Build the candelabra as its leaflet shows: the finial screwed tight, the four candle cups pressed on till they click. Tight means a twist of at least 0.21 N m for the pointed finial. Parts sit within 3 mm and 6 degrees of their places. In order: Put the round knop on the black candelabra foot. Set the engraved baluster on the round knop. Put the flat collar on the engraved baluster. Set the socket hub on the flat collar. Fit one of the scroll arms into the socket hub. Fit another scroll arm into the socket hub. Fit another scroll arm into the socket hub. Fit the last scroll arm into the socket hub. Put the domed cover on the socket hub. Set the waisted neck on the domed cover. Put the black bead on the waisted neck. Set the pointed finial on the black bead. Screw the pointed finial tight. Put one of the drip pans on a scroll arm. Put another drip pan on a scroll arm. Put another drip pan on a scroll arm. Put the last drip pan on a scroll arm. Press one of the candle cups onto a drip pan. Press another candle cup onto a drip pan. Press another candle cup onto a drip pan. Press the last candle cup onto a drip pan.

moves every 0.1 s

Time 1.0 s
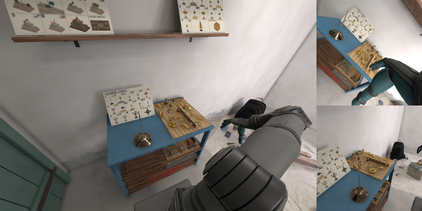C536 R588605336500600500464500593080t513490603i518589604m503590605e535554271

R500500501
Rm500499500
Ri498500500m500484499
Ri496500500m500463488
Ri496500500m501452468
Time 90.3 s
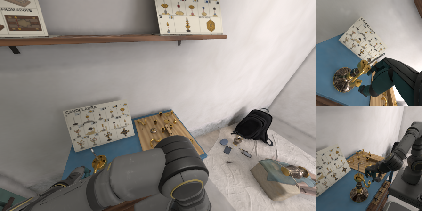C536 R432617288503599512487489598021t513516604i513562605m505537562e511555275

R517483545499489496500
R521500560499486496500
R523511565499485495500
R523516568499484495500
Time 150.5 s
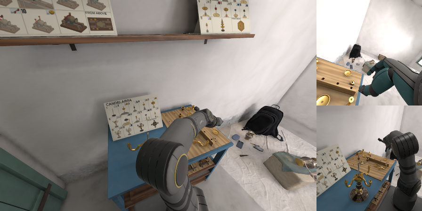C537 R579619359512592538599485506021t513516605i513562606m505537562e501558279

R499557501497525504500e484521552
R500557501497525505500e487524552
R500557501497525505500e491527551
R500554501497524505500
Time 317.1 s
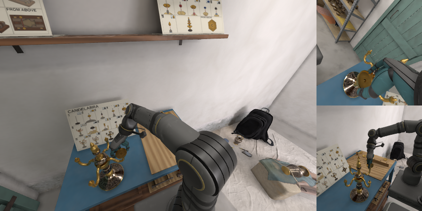C536 R454619319500600500419500442031t513509604i513567606m505538553e520552277

R501507500
R501506500
R501505500
R500504501
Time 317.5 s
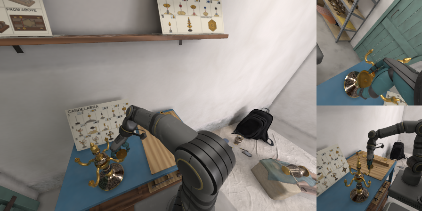C536 R455621319500600500419500442031t513509604i513567606m505538553e520552277

R500503501
hold
hold
Rt500511499i501489498
Rt500505500i500495500
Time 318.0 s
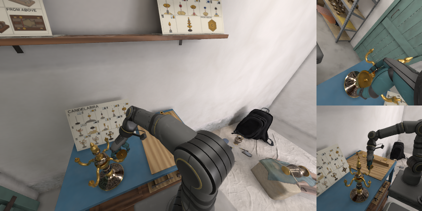C536 R454621319500600500419500442031t513509604i513567606m505538553e520552278

Rt500499500i500501500
Rt500499500
Rt500498500i500502500
Rt500498500i500502500
Rt500496500i500504500
Rt500493500i500508500m500499504
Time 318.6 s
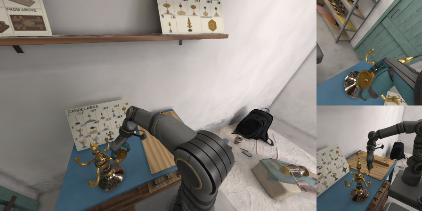C536 R454622319500600500419501442037t513505605i513572606m505538553e520552278

Rt500495500m500500505
Rm500500505
R501499501m500500505
R506488504500502500500m500500504
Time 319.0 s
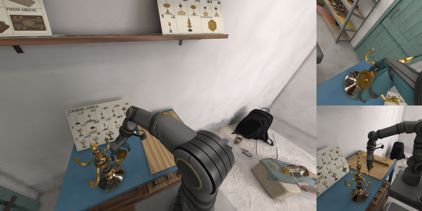C536 R454621319500600500419501442044t513501604i513577606m505537559e520552278

R514473508500505500500m500499504
R529468515500511500500t499500500
R545474523499517500500
R557487529499522500500
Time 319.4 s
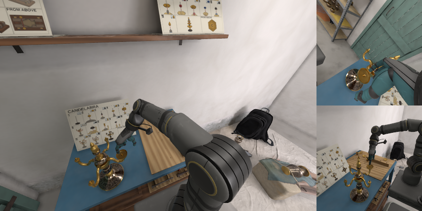C536 R463613323500600500412500452043t513501604i513578606m505536562e525551275

R563497532499524500500e528501487
R565506533500524500500
R565513533500524500500
R564519533500525499500
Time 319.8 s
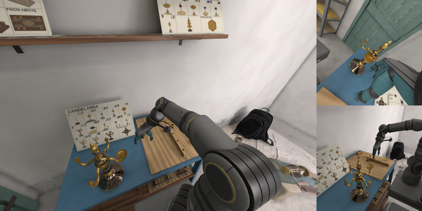C536 R483615333499600500403499476043t512501604i513578606m505536562e532552271

R562524532500525499500
R561527531500525499500
R560529531500525499500
R560532530500524499500
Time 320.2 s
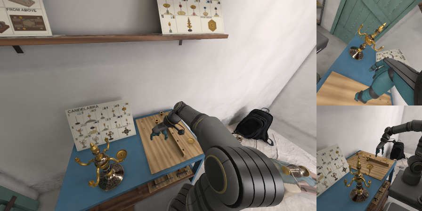C536 R501623343500600499400500502043t512501604i513578606m505536562e533552271

R559533531500525499500
R559534530500525499500
R559534530500525499500
R559534530500525499500
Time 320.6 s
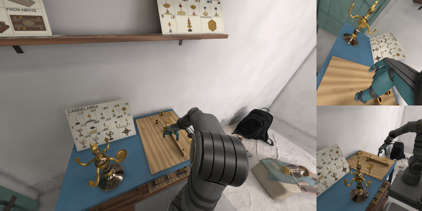C536 R519634351500600499404500528043t512501604i513578606m505536562e527552279

R559535530501524499500
R559535530501525499500
R559535530501525500500e486523558
R559535530501525500500
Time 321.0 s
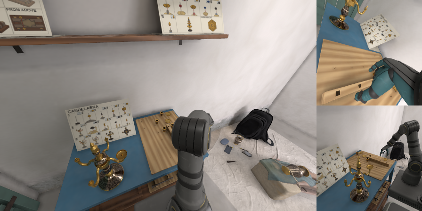C536 R537644360499600499415500552043t512501604i513578606m505536562e520556295

R558535530500525500500
R557535530500524499500
R555534529500524499500
R550531526501522499500
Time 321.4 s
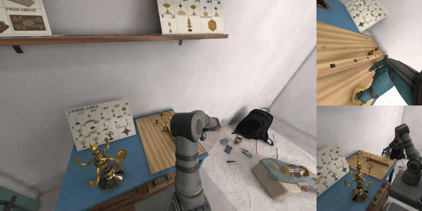C536 R555655369500600499431501572043t512501604i513578606m505536562e521566312

R543527523501519500500e516527530
R531519516501514500500
R518511510
hold
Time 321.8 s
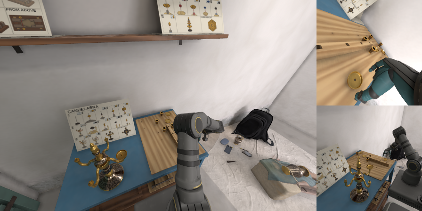C536 R565661373500600499442500581043t512501604i513578606m505536562e526573319

hold
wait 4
R499500500
R498500500
hold
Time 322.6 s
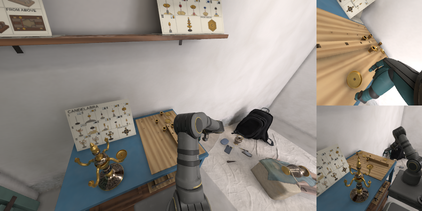C536 R565661374500600500442500582043t512501604i513578606m505536562e526573319

hold
hold
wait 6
R495509499
R490518499
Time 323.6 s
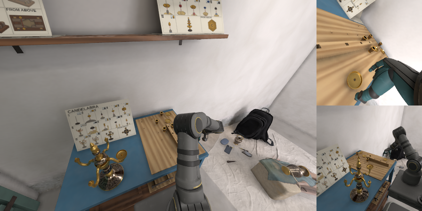C536 R564661374500600500442500582043t512501604i513578606m505536562e526573319

R489525498
R491526499
R495522499
R497518500
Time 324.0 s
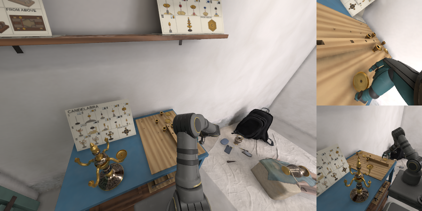C536 R561669373500600500442500582043t512501604i513578606m505536562e526575321

R499511500
hold
hold
hold
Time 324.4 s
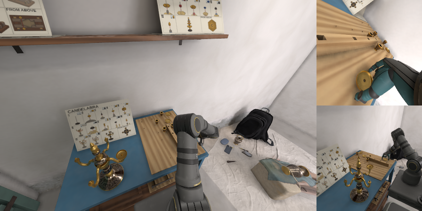C536 R561671373500600500442500582043t512501604i513577606m505536562e526576322

hold
Rt500505500i500496500
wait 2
Rt500504500i500496500
Ri500496500
Rt500504500i500496500
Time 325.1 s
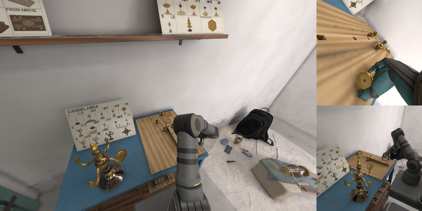C536 R561671373500600500442500582035t512507604i513572606m505536562e526576322

Ri500496500
Rt500504500i500496500
Rt500499500i500499500
Rt500503500i500497500
Rt501508500i501493500m500500498
Rt501512499i501489499m500500497
R495490499500499500500
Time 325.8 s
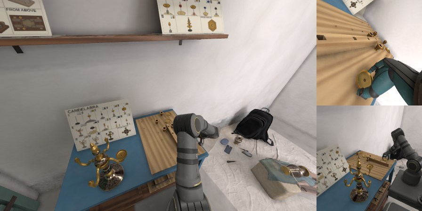C536 R561671373500600500442500582030t512510605i513568606m505536560e526577322

R486472497500498500500t501512499i501489499m500500497
R471460493501496500500i501488499m500500497e479470471
R454458489500495500500e473465462
R442463486500493500500m500500497
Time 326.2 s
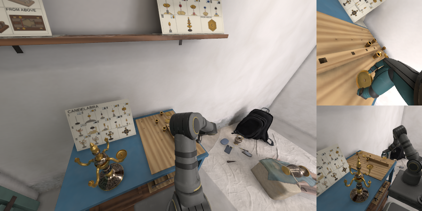C536 R552661371500600500439500579030t513510605i513568606m505536557e521569316

R435468485500493500500
R433471484500492500500
R432472483499492500500m500500498
R432472483499492500500
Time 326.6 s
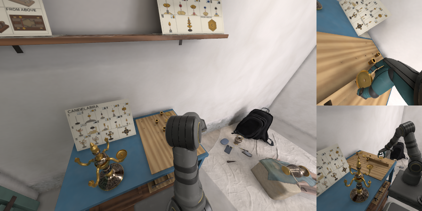C536 R532652367501600500433500574030t513510605i513568606m505536555e516559300

R432471484499492501500
R432471484500492501500m500501499
R432471484500492501500
R432471484500492500500
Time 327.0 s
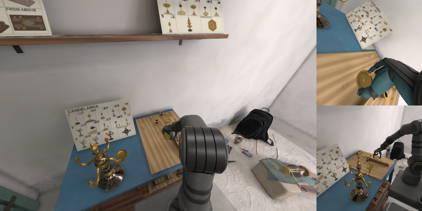C536 R511643362500600500427500569030t513510605i513568606m505537553e521553284

R432471484500492500500
R432471484500492500500
R432471484500492501500
R432471484500493501500
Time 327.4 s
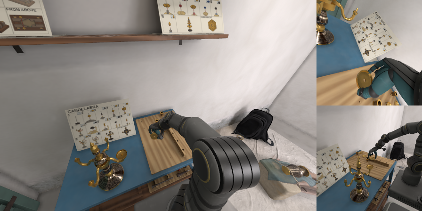C536 R490634357501600500422501562030t513510605i513568606m505537553e528552276

R432471484500493501500
R433471484500493501500
R432471484500492501500
R432471484500492501500
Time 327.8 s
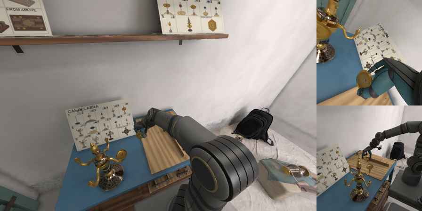C536 R470626352500600500417500556030t513510605i513568606m505537553e527552275

R432472484500492500500
R432472483499492500500
R432472483500492500500
R433472483500492501500
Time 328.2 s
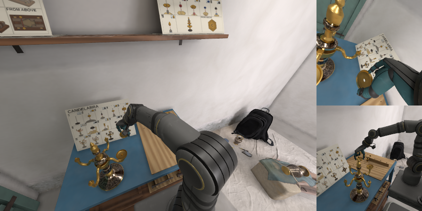C536 R449617347501600500413501549030t513510605i513568606m505537553e521552277

R434472484500493501500
R440477486500493501500
R448487488
R463495491500496501500
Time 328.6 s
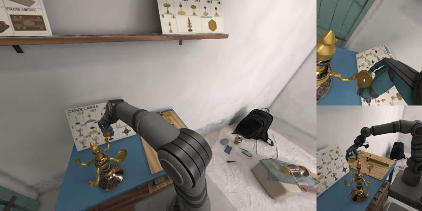C536 R430611343501600500410501543030t513510605i513568606m505537553e512553280

R478499494
hold
R497499500
hold
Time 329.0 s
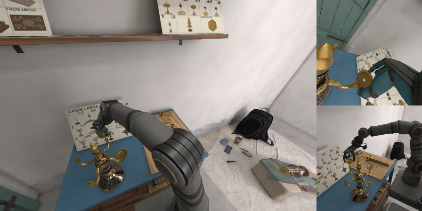C536 R426611342500600500409500541030t513510605i513568606m505537553e508554281

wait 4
R502500501
R503500501
hold
R502499501
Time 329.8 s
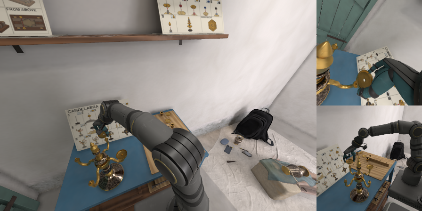C536 R427611342500600500409500541030t513510605i513568606m505537553e509554281

hold
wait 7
R500501501
R500503501
R500505501
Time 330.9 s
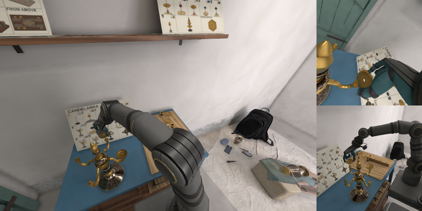C536 R427611342500600500409500541030t513510605i513568606m505537553e508554281

R501507501
R501507501
R501508501
R501508501
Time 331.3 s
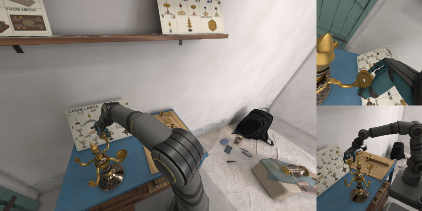C536 R427614343500600500409500541030t513510605i513568606m505537553e508554281

R500508501t502512499i500489498
R500507502
R500507502
R501507501
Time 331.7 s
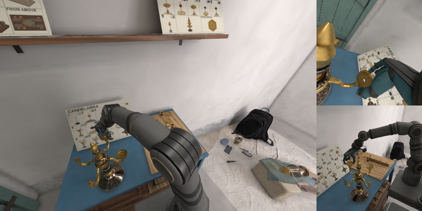C536 R426616343500600500409500541030t514509605i512568605m505537553e507555282

R501507501
R501507500
R501507501
R500507500e496501498
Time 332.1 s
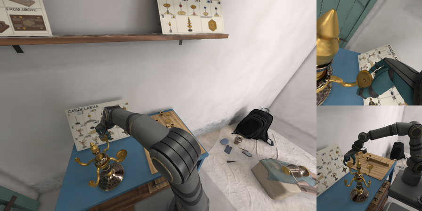C536 R427619343500600500409500541030t514509605i512568605m505537553e507555282

R500506501
R500506500
R501505501t499512499
R501505501
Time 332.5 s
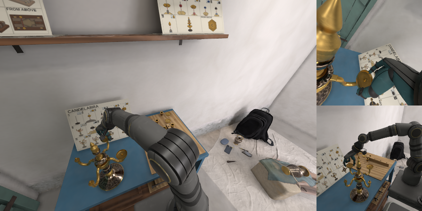C536 R426621343500600500409500541030t513509605i512568605m505537553e506555282

hold
R501502500
hold
hold
hold
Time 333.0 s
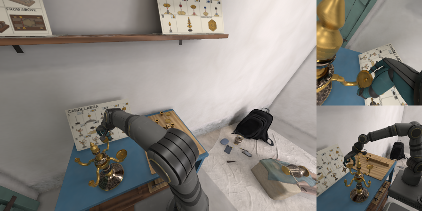C536 R427621343500600500409500541030t513510605i512568605m505537553e506555282

Rt500507500i501493500
Rt500501500i500499500
Rt500499500i500501500
Rt500498500i500501500
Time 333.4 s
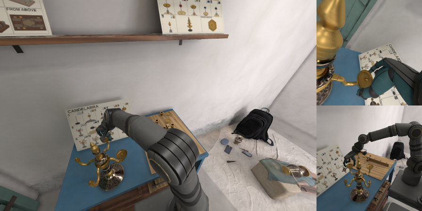C536 R427621343500600500409500541033t512508605i512570605m505537553e506555282

Rt500498500i500502500
Rt500497500i500502500
Rt500493500i500507500m500499503
Rt500494500i500507500m500500505
Rm500499506
Rm500500505
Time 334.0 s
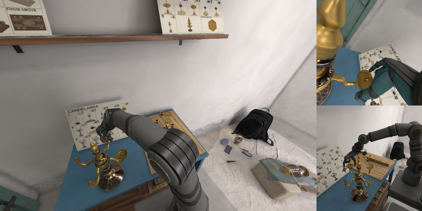C536 R427621343500600500409500541042t512502605i512577605m505537558e506555282

R503495503500501500500m500500504
R510484509500504500500m500500503
R520480517500509500500
R533489528500515500500
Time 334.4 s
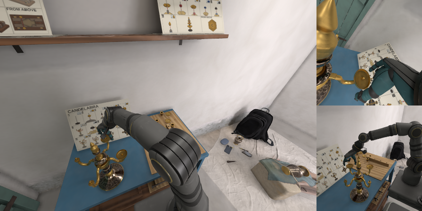C536 R429618345500600500410500544043t513501605i512578605m505536562e507554281

R544505537500520500500
R550517543500523500500
R553523546500525500500
R554524546500525500500
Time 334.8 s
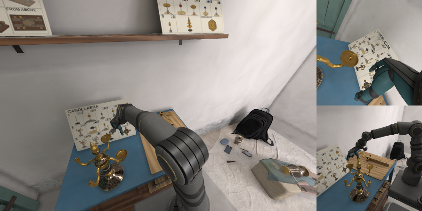C536 R442621356500600500422500563043t513501605i512578605m505536562e510554282

R555525546500525500500
R554525546500525500500
R554525545500525499500
R554526546500525499500
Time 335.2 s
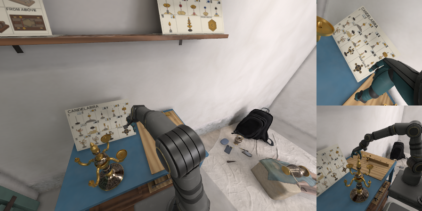C536 R459629370500600500441500581043t513501605i512578605m505536562e509555285

R554526546500525499500
R554525546500525500500e483511521
R554525545501525500500
R554525545501524500500
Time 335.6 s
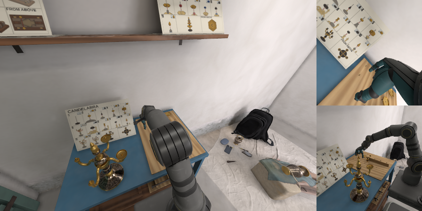C536 R475637383500600499465501594043t513501605i512578605m505536562e505558291

R554525546501524500500
R555526546500525500500
R554526546500525500500
R554525545500525499500
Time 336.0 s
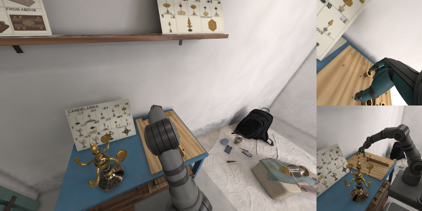C536 R492644397500600499490501599043t513501605i512578605m505536562e501564301

R554525545501525499500
R554525545501525499500
R553525545501524500500
R552525544501524500500
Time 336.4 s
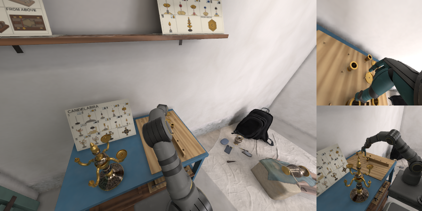C536 R508652411500600499516501599043t513501605i512578605m505536562e498575313

R549524541501522500500
R543521536501520500500
R534517528501516500500
R522510518
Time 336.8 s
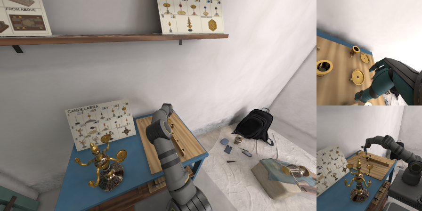C536 R522659422500600499538501593043t513501605i512578605m505536562e499588324

hold
hold
R501500501
hold
hold
